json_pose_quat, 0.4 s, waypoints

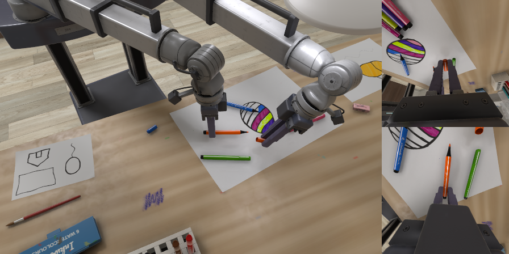R 705 125 37, 4 7 -100, 86 -51 0, 11. L 813 223 57, -22 -35 -91, 84 -54 0, 12. Camera 1062 -119 641, -53 27 -80, 49 87 -3
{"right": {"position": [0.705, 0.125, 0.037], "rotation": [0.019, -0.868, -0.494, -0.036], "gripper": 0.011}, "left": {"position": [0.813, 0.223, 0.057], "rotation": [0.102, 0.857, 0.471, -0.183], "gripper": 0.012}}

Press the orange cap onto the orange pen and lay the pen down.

{"right": {"position": [0.736, 0.105, 0.037], "rotation": [0.018, -0.875, -0.482, -0.037], "gripper": 0.000}, "left": {"position": [0.810, 0.220, 0.042], "rotation": [0.055, 0.871, 0.478, -0.101], "gripper": 0.000}}
